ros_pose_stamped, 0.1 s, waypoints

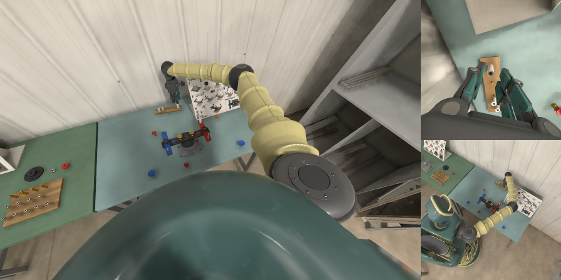R 947 -275 94, 0 0 -100, -74 67 0, 32. Base. Head -33 57. Camera 110 -39 803, 46 -30 -84, -54 -84 0
pose: {position: {x: 0.9469, y: -0.2755, z: 0.0943}, orientation: {x: 0.404, y: -0.915, z: 0.000, w: 0.001}}
gripper: {position: 0.0320}
base: {forward: 0.0000, left: 0.0000, turn_left: 0.000}
head: {pan: -0.573, tilt: 0.988}

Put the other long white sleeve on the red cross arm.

pose: {position: {x: 0.9473, y: -0.2758, z: 0.0775}, orientation: {x: 0.400, y: -0.917, z: 0.002, w: -0.002}}
head: {pan: -0.572, tilt: 0.988}
